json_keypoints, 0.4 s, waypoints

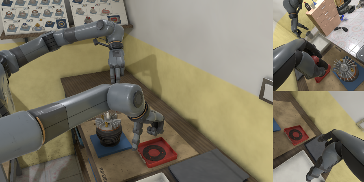R 518 -341 283, 0 1 -100, 94 35 0, 71, tips 17 -13 122, 29 105 124, 6 43 74, -13 40 66. L 549 16 348, -1 2 -100, 28 96 2, 29, tips 17 -24 123, 26 -70 124, 6 -71 124, -13 -42 57. Base. Camera 223 -862 738, 40 81 -43, 89 -45 -2
{"right": {"points": [518.0, -341.7, 402.7, 475.2, -356.3, 282.7, 560.1, -325.0, 282.7], "thumb": [16.5, -13.0, 121.8], "index": [28.9, 104.6, 124.0], "middle": [5.6, 43.4, 74.4], "ring": [-13.1, 40.1, 66.3]}, "left": {"points": [550.1, 13.9, 468.2, 556.3, 39.9, 348.6, 542.4, -7.5, 347.8], "thumb": [16.7, -24.3, 123.4], "index": [25.6, -69.8, 124.3], "middle": [5.6, -70.6, 124.0], "ring": [-13.5, -42.0, 56.6]}, "base": [0.0, 0.0, 0.000]}

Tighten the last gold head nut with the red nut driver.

{"right": {"points": [517.1, -340.3, 403.6, 474.4, -355.2, 283.5, 559.4, -323.8, 283.6], "thumb": [16.6, -13.0, 121.8], "index": [28.8, 105.0, 124.2], "middle": [5.6, 43.5, 74.5], "ring": [-13.3, 40.1, 66.0]}, "left": {"points": [549.1, 16.4, 468.1, 532.3, 42.3, 348.4, 565.1, -7.2, 347.8], "thumb": [16.7, -19.0, 123.4], "index": [25.7, -74.3, 124.3], "middle": [5.6, -75.1, 124.1], "ring": [-13.5, -40.8, 62.1]}, "base": [0.0, 0.0, 0.001]}
